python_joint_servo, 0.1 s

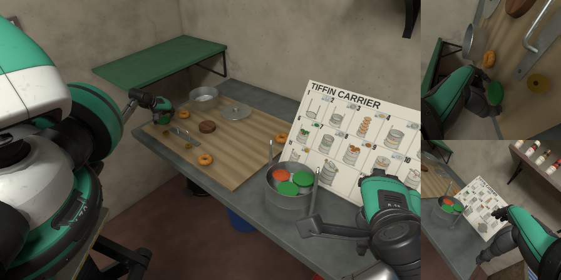R joints 84 7 -37 48 88 -75 -50, 651 37 278, 8 38 -92, 20 90 39, 96, tips 15 -12 123, 21 106 124, 4 106 125, -13 107 122, -28 104 102. L joints -24 10 83 111 29 -70 -30, 34 715 26, -31 29 -91, -70 -72 1, 42, tips 15 -9 125, 14 -87 125, 6 -44 74, -10 -40 66, -22 -39 60. Torso joints 235. Base. Camera 483 -313 706, -19 78 -60, 98 16 -10
right.servo_j([1.461, 0.118, -0.640, 0.840, 1.531, -1.312, -0.874])
right.gripper.move(0.096)
right.move_thumb(0.015, -0.012, 0.123)
right.move_index(0.021, 0.106, 0.124)
right.move_middle(0.004, 0.106, 0.125)
right.move_ring(-0.013, 0.107, 0.122)
right.move_little(-0.028, 0.104, 0.102)
left.servo_j([-0.413, 0.169, 1.446, 1.939, 0.502, -1.213, -0.518])
left.gripper.move(0.042)
left.move_thumb(0.015, -0.009, 0.125)
left.move_index(0.014, -0.087, 0.125)
left.move_middle(0.006, -0.044, 0.074)
left.move_ring(-0.010, -0.040, 0.066)
left.move_little(-0.022, -0.039, 0.060)
torso.move(0.235)
base.move(0.000, 0.000, 0.000)

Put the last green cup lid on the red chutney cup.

left.servo_j([-0.414, 0.172, 1.444, 1.933, 0.501, -1.219, -0.517])
left.gripper.move(0.035)
left.move_thumb(0.015, -0.012, 0.125)
left.move_index(0.015, -0.081, 0.126)
left.move_little(-0.021, -0.039, 0.059)
